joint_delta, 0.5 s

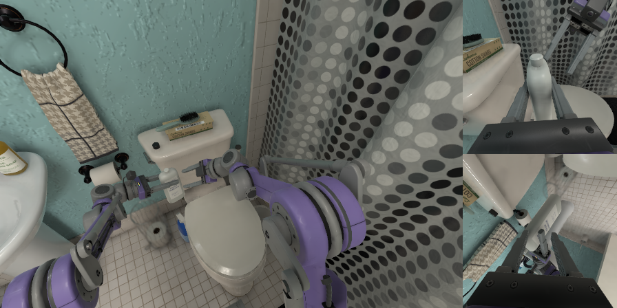R joints 10 19 124 55 58 -115, 539 -114 815, 53 60 -60, -84 26 -48, 48. L joints -2 48 119 76 81 81, 582 -71 794, 9 -96 -26, -100 -9 0, 38. Torso joints 190. Camera 33 -38 1467, 60 -32 -73, -47 -88 0

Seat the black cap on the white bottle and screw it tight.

R483470377375489379500 L500499500500500500490
